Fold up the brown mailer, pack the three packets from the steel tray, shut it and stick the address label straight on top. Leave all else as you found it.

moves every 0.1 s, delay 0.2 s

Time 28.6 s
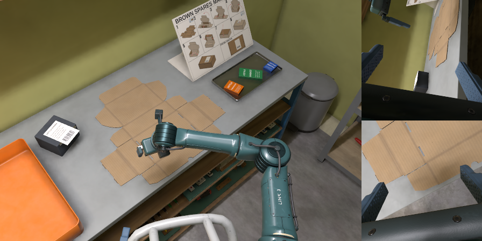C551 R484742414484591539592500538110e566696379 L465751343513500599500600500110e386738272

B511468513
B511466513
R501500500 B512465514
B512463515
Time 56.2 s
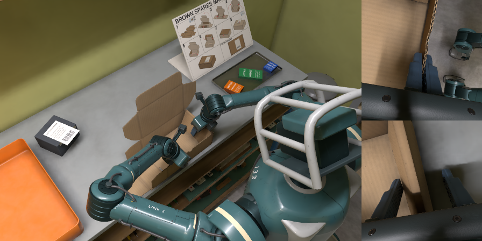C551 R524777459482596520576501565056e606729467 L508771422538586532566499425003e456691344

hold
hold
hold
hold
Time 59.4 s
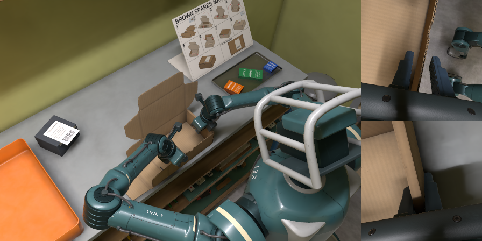C551 R524779460483596520576500565009e606729467 L504763419539586532567497426026e455689338

L477489491490475483500
L477493492490474483500
L477493492490474483500
L477493491490475483500
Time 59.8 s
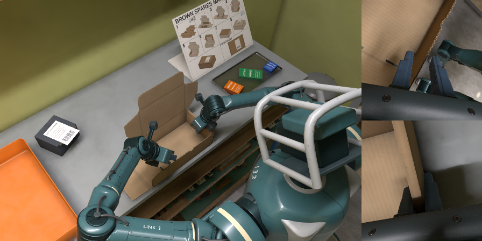C551 R524779460483596520576500565009e606729467 L493756414547581535584471454026e454689325

L478493491490475483500
L478493492490475483500
L477492493490475483500
L475493493490475482500
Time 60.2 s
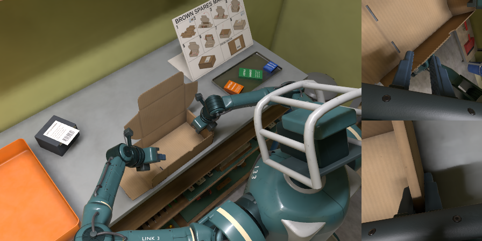C551 R524779460483596520576500565009e606729467 L484753410551575542584446492026e453692316

L472494494490475482474
L463497498491477483500
L453500505493480485500e499511500
L445506514497487489500e496516516
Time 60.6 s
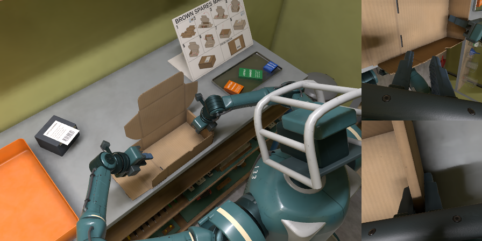C551 R524779460483596520576500565009e606729467 L473750408552568551564429529022e454694308

Re500500500 L444512522500494493500e494524532
Re500499500 L453519533502499496500e495532546
L467526542e500538555
L487532549501500500500e505537557
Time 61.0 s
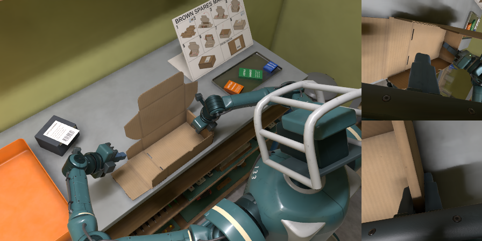C551 R524779460483596520576500565009e606729467 L451753414553563557547422541000e453701314

L506533548e509529548
L526529535500499502500e506517523
L537521518500497504500e500506496
L535511495500494508500e494493468
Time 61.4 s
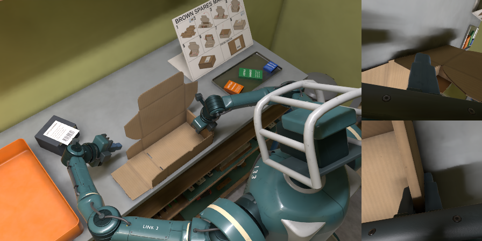C551 R524779460483596520576500565009e606729467 L448765432554561557546421540000e454715336

L528502479500492512500
L527497479500491515500
L532497489499491517500
L535498499498492517500
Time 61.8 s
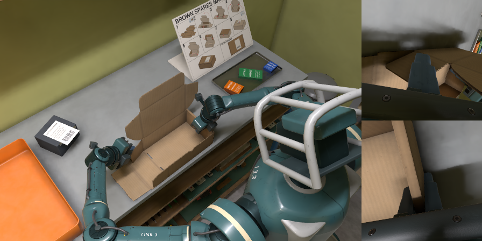C551 R524779460483596520575500566009e606729467 L460769429540568562552428545000e453713327

L531499509499493516500
L528500516499494514500
L522500524500494513500
L515501532501494511500
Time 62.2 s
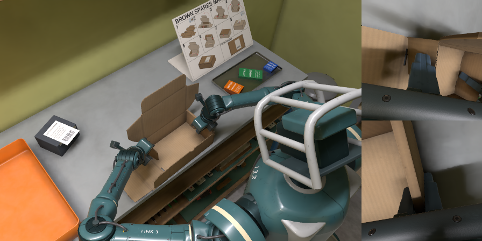C551 R524779460483596520575500566009e606729467 L473768430515575564562442553000e452701325

L507502531502495507500
L502501519
L499497497498501499500
L499488473493506495500
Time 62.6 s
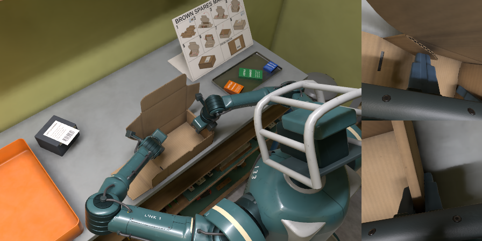C551 R524779460483596520576500565009e606729467 L478769441501575566565450557000e454699339

L500481455489509491500
L502478445485511487500e496492454
L505479439483513485500
L509481437484514485500
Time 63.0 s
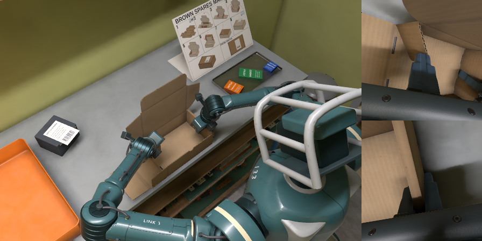C551 R524779460483596520576500565009e606729467 L478763429512581557566450557000e453694332

L515488438487511488500
L523501442491507493500
L525518457495504496500
L518535484e500509497
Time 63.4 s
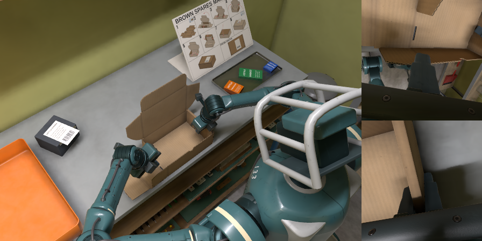C551 R524779460483596520576500565009e606729467 L483757404535586536566450556000e453696313

L503537508e496505517
L484521522
L477505529
L486498537
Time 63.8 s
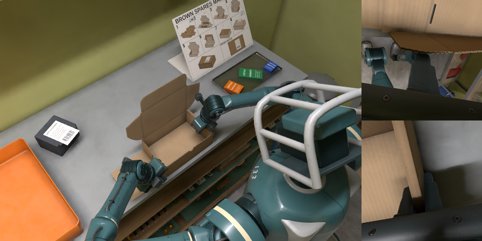C551 R524779460483596520576500565009e606729467 L488769399538586533566450556000e454699309

L502498541499501499500
L518498538497502497500
L528499528495504496500e503499541
L537501515494504495500e504498533
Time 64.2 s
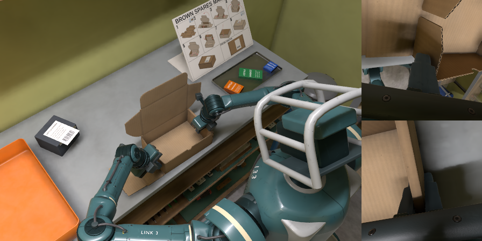C551 R524779461484597520577500563010e606729467 L484769414540587530566450556000e452699323

L534501505495504496500e504498523
L519501500
hold
L500500499500500499500
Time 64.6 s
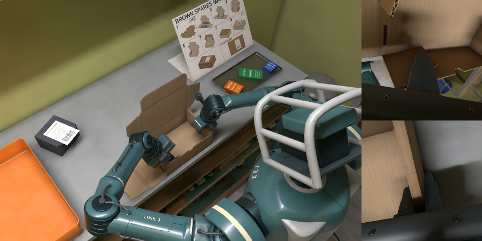C551 R524779460483597520576500565009e606729467 L497769419546586522566450556000e454699338

hold
hold
L486488502503497503500
L471476502506495506500
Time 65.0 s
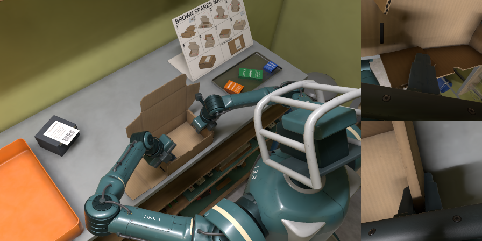C551 R524779460483597520576500565009e606729467 L497769419547586522566450556000e454699338

R500501499498500502500 L459470495507495506500
R500501500496500504500 L454475486504496505500e498489467
R500501500495500505500 L450481477501498504500
R500501500496500505500 L450486472499499503500
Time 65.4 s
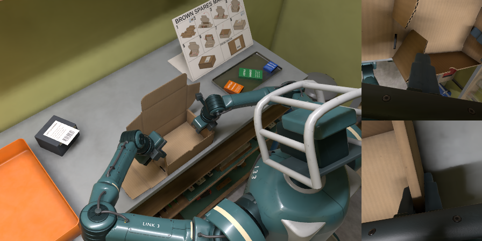C551 R524779460482597519576502565009e607729467 L485760418539587531566450556000e453696331

R500501500496500505500 L450489468499500502500
R500501500496500505500 L451489468499500502500
R500500500496500505500 L452493468e502501479
R500500501496500504500 L454501471499500501500e502501484
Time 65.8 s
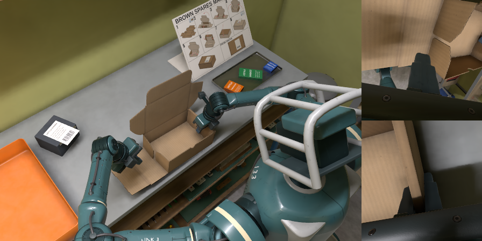C551 R525779460475596513575511565009e611730467 L464754406535588531567453557000e453695317

R500500501497500503500 L465522478500500499500e501507490
L480543488503500497500
L495550498507500492500
L506545506511500488500
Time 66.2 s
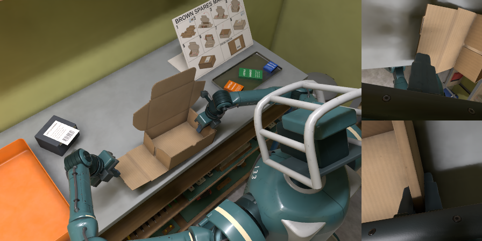C551 R525779460470595509575517564009e614731467 L448758396536588531567453557000e454697309

L516531514514500483500
L520517518516500482540
L516492515511500488540
R500501500500500500500 L512472510503500497540e500491497
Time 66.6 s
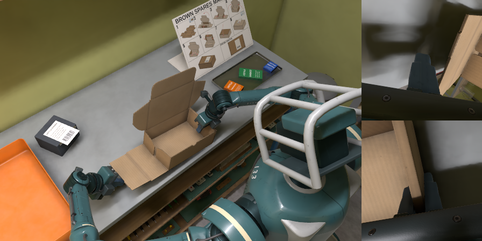C551 R525779460471595509575517564009e615731467 L452774399552573544555432548000e453707311

R500501499501500498500 L513463511496500505540e499479498
R500501499503500497500 L518466515492500509540e500477505
R499501499504500495500 L524473520488500513540e498476517
R499501499504500495500 L528478524486500516540e498472529
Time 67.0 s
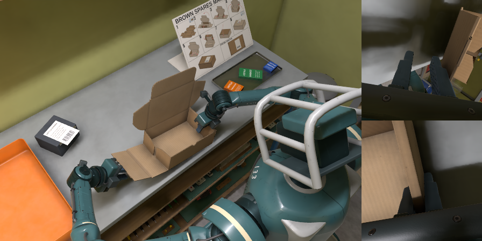C551 R525779460472595510575516564009e614731467 L458764404554571546554429546031e453706311

R499501499504500495500 L530485525484500518536e500470539
R499501498504500496500 L529490524485500518500e503470543
R499501498504500495500 L525495520486500516500e507472544
R499501499504500495500 L521498517488500514500
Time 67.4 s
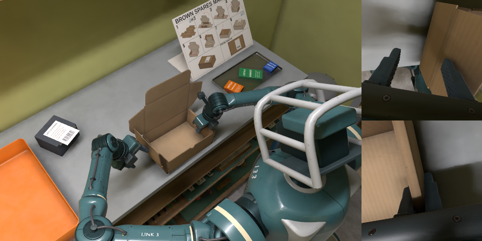C551 R524779460478596516576507565009e610730467 L469756414535589530568454558067e453695321

L518505515489500513500
L517510515489500513500
L515516513488500513500
L513520510489500512486
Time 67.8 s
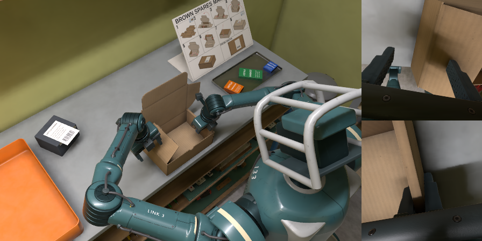C551 R524779460482597519576501565009e607729467 L476756420515598513575480564080e456685339

L508522506493500508500
L503523502496500503490
L500522500
R500501500 L500521500
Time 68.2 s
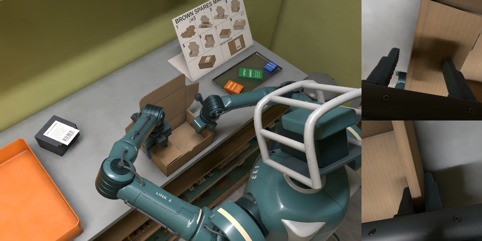C551 R524779460484597520576499565009e606729467 L481763424500600501576500565064e462683354

L499520500e500507504
L499520499
L498519499
L498518498500500500460
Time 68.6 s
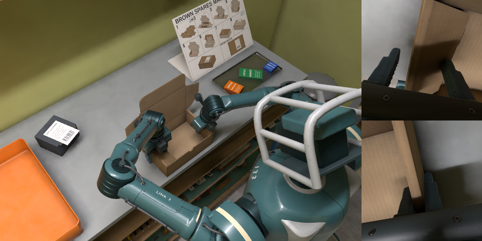C551 R524779460484597520576499565009e606729467 L481771424500600500576500565064e462687357

L498512499500500501460
L499505500500500501460
L500501500500500500460
L499500500500500500465
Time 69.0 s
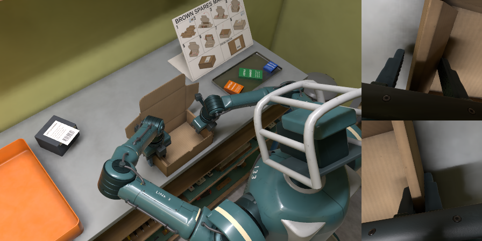C551 R524779460484597520576499565009e606729467 L480777423500600500576500565047e462690358

hold
L500500500
hold
hold
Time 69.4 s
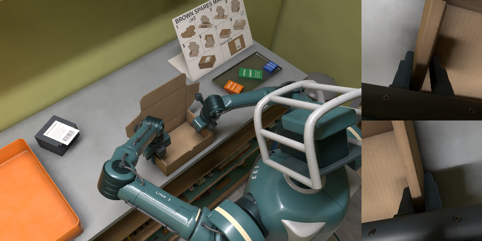C551 R524779460483597520576500565009e606729467 L480777423500600501576499565024e462690358

hold
L503501502
L503504503
L503508503
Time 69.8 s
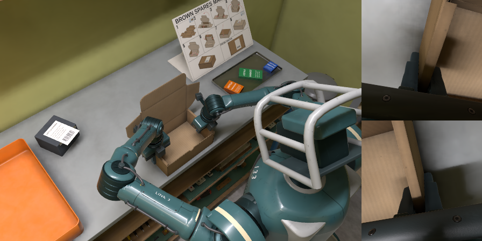C551 R525779461484597520576499565009e606729467 L479777423500600500576500565011e462690357

L503513503
L503516503
L504516502500500499490
L504513502501500498497
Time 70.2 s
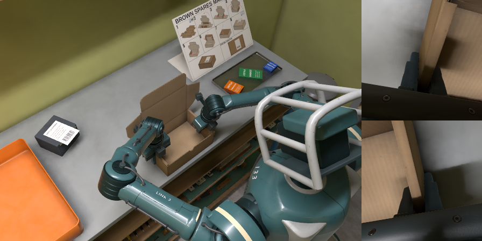C551 R525779461484597520576499565009e606729467 L479778423499600500576501565011e462690358

hold
L504509502
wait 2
L502505502
R497501497499499501521 L500502501
L500501501
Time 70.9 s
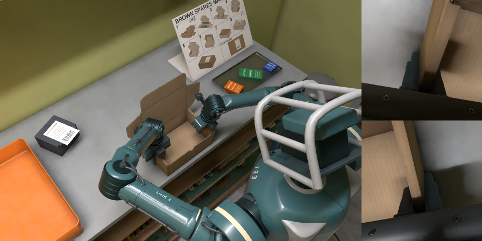C551 R525779461484597520576499565009e606729467 L479780423499600500576501565009e462691358

hold
L500501501500500499495
R500497501
R500481500
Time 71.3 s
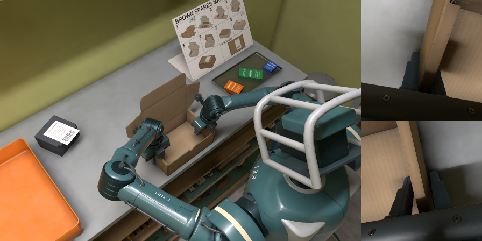C551 R524779460483597520576500565030e606729467 L479780423500600500576500565009e462692358

R500462501500500500540
R504449503500499500540
R511448507500498500539
R527462517500495500500
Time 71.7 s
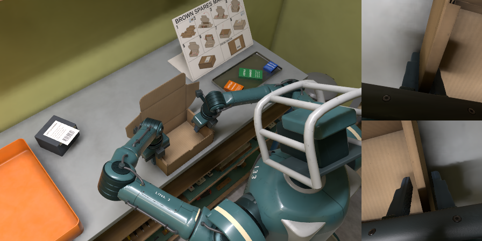C551 R524771460483596520576500565034e606726468 L479780423500600500576500565009e462692358

R542480527500491499500 L500499499
R550492535500488499500 L499489497e500491497
R548496538500486498500 L497477494
R538504544498483495500 L491476486
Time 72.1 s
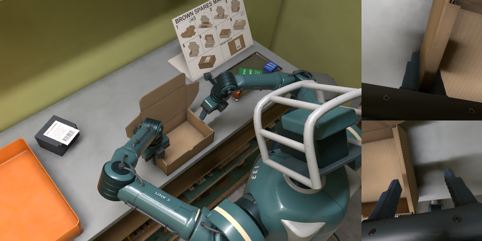C551 R534755466481597518571500571070e616718471 L479779423500600500576500565009e462692357

R525512551497480492500 L485484478
R512519555496478489500 L481492473
R503522555496477488500 L480495472
R498522551496477488500 L481496471e493496471
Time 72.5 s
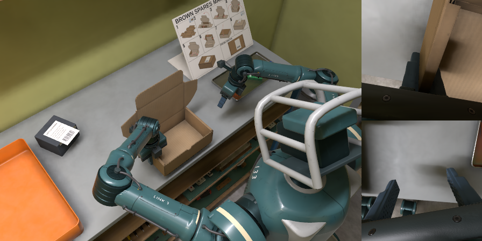C551 R550756484484598511552499585073e632716470 L475771417500600500576500565009e459686350

R497520544497480490500 L481496471
R498512526498488494500 L482496472
L483496474e493510467
R499500501 L489497484e495511478
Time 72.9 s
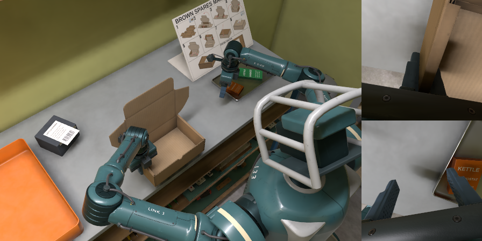C551 R551765505497600500523501597073e619716471 L468770406500600500576500565009e456685337

L496499493e498506492
hold
R500500500
hold
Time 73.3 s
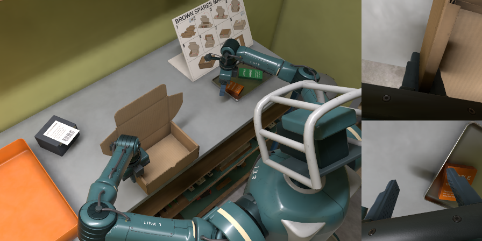C551 R551766508499600499519501598073e616716471 L463768398501600500576500565009e454688328

hold
hold
R500499500
hold
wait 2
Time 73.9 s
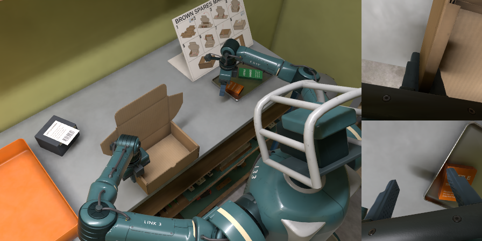C551 R551766508499600500519501598073e616716471 L463768398500600500576500565009e454688328

B500499500
B500496500
B500490501
B500485501
B500480502
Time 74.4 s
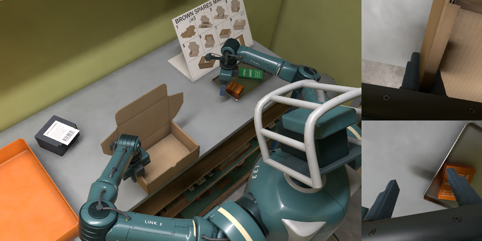C551 R552765508499600500519500598073e617716472 L464769399500600500576500565009e454688329

B500475502
B501471502
B501468502
B501466502
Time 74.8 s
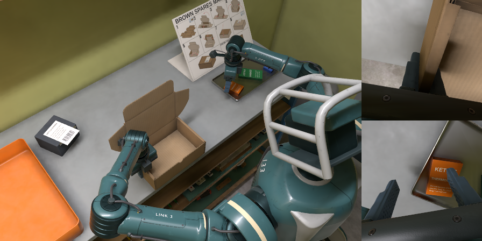C551 R558765514499600500519500598073e622716477 L470769404500600500576500565009e461688333

B500464503
B500462503
B500461503
B501461503
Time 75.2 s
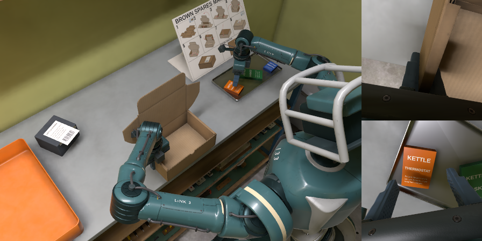C551 R568766523499600500518500598073e632716486 L481769412500600500575500566009e471688341

B501463503
B501464503
B500466502
B500469502
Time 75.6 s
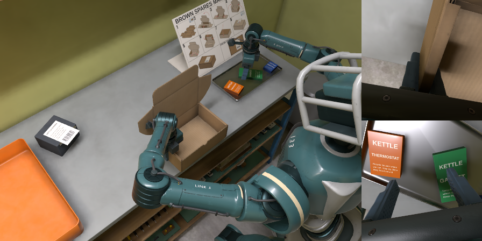C551 R578766533499600500517501599073e643716497 L493769422500600500575500567009e484688351

B500473502
B501477502
B501482501
B500487501
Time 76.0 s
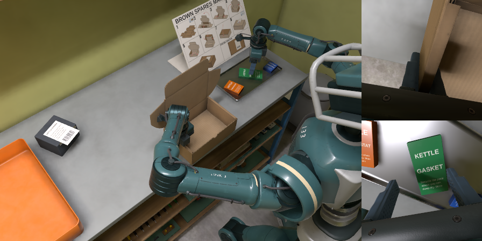C551 R587766541499600500517501599073e652716505 L502768429500600500574500567009e494688358

B500492501
L500500499
hold
hold
